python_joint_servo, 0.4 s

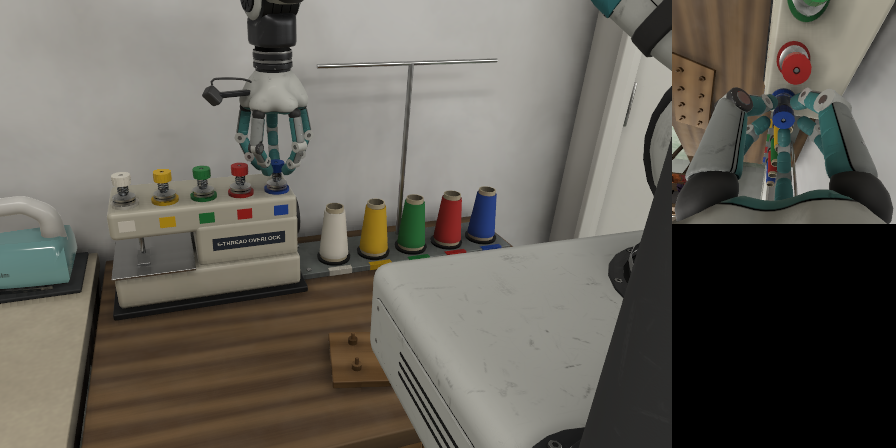R joints -17 46 75 0 59 58, 681 196 225, 0 0 -100, 76 -65 0, 36, tips 0 -26 147, 25 -8 147, 15 21 147, -15 21 147, -25 -9 147. Torso joints 748. Base. Camera -156 340 524, 86 -26 -44, -28 -96 2
arm.servo_j([-0.305, 0.805, 1.303, -0.003, 1.033, 1.019])
arm.gripper.move(0.036)
arm.move_thumb(0.000, -0.026, 0.147)
arm.move_index(0.025, -0.008, 0.147)
arm.move_middle(0.015, 0.021, 0.147)
arm.move_ring(-0.015, 0.021, 0.147)
arm.move_little(-0.025, -0.009, 0.147)
torso.move(0.748)
base.move(0.000, 0.000, 0.000)

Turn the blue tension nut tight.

arm.servo_j([-0.304, 0.804, 1.305, -0.004, 1.032, 0.152])
arm.move_thumb(0.000, -0.026, 0.146)
arm.move_index(0.026, -0.009, 0.147)
arm.move_middle(0.016, 0.021, 0.147)
arm.move_ring(-0.016, 0.022, 0.146)
arm.move_little(-0.024, -0.009, 0.147)
